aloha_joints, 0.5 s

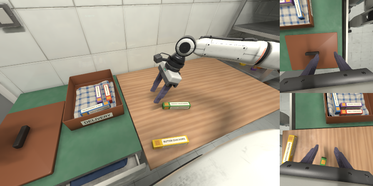R joints 102 68 -102 110 102 -71 -33, 453 -264 119, 13 29 -95, 95 -30 4, 69. L joints 115 63 -105 103 103 -95 -51, 440 338 182, 0 0 -100, -100 0 0, 66. Torso joints 344. Base. Head -25 44. Camera 144 -35 497, 65 -30 -69, -42 -91 0
[2.008, 1.105, -1.833, 1.792, 1.790, -1.654, -0.896, 0.51, 1.781, 1.194, -1.776, 1.923, 1.780, -1.238, -0.584, 0.54, 0.344, 0.000, 0.000, 0.000, -0.436, 0.768]

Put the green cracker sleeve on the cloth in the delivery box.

[2.008, 1.105, -1.833, 1.792, 1.789, -1.654, -0.895, 0.51, 1.710, 1.549, -1.733, 1.860, 1.911, -1.262, -0.934, 0.54, 0.344, 0.000, 0.000, 0.000, -0.436, 0.768]
